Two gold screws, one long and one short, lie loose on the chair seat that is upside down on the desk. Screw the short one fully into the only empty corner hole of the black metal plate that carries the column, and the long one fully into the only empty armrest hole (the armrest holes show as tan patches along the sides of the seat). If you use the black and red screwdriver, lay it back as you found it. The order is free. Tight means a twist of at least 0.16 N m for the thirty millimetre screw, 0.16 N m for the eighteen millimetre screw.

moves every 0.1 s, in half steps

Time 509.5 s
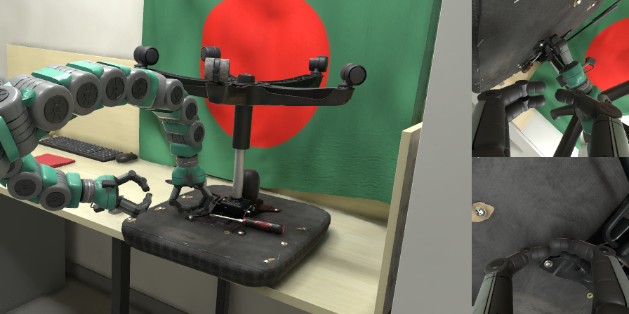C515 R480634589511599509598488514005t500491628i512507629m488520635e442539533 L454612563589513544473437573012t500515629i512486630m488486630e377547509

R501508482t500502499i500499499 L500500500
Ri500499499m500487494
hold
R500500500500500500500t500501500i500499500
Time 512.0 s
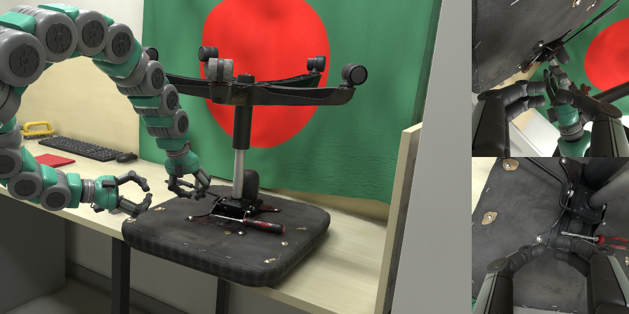C515 R482616577528588538596476484023t500480641i512521644m488518643e437515508 L454612564589513544473437573012t500515629i512486630m488486630e378547509

Rt500447505i500552504m500550506
Rt500465497i500531496m500534496
Ri500513496m500516496
Rt500494498
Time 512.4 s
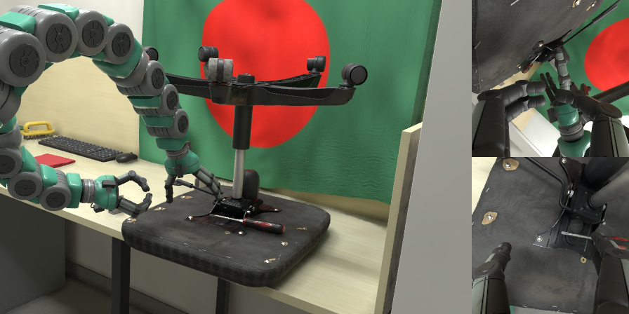C515 R482616577528588538596476484126t500427646i512572647m488571648e437515508 L454612564589513544473437573012t500515629i512486630m488486630e378547509

hold
R498500498502502502500t500504500i500498500m500498500
R498498491506514509500t500512500i500491500m500491500
R497498485509524518500t500512500i500488500m500489500
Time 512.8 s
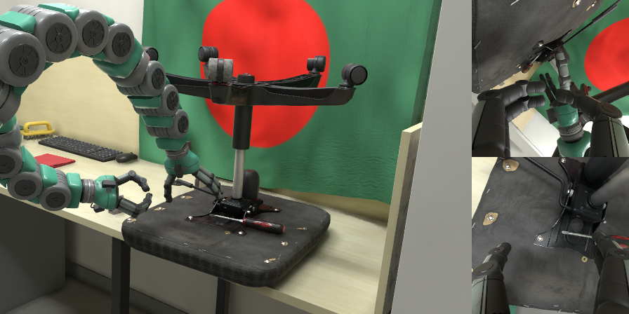C515 R481616577528588538596477483126t500428646i512572647m488572647e438514507 L454612564589513544473437573012t500515629i512486630m488486630e377547509

R497502483510530522500t500510499i500489499m500490499
R497506483512532523500t500507499i500489499m500490499
R499506484512532523500t500505500i500488500m500489500
R499504484512530523500t500505500i500487500m500488500
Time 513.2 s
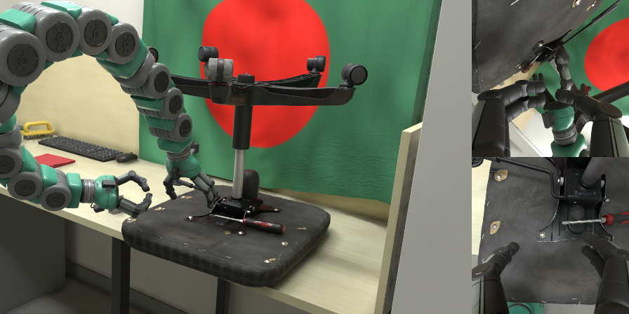C515 R481617573522589540591496458096t500442645i512554646m488556647e441514503 L454612564589513544473437573012t500515629i512486630m488486630e377547509

R496504487512530523500t500505500i500487500m500488500
R496504487510530522500t500507500i500488500m500488500
R500504490510532522500t500508500i500488500m500488500
R502502490512532523500t500509500i500488500m500488500
